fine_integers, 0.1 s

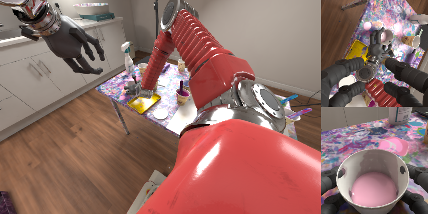R 605 -477 32, 81 -37 -45, -41 -91 0, 72, tips 18 -46 147, 18 42 147, -18 38 146, -18 -41 146. L 487 -246 333, 26 -49 -83, 38 -74 56, 26, tips 18 21 147, 18 -21 147, -18 -21 147, -18 21 147. Camera 103 -66 506, 36 -56 -74, -84 -54 0
60540,-47676,3218,24459,-5270,15030,7158,1831,-4586,14671,1842,4172,14660,-1842,3844,14639,-1842,-4106,14647,48724,-24597,33326,24909,6042,1847,2581,1842,2063,14662,1842,-2118,14665,-1842,-2065,14665,-1842,2109,14652

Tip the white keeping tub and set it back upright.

60529,-47676,3164,24451,-5249,15025,5662,1824,-3714,14598,1842,2546,14435,-1842,2426,14413,-1842,-2508,14388,48719,-24598,33324,24910,6041,1849,2597,1842,2115,14678,1842,-2091,14677,-1842,-2149,14659,-1842,2114,14668
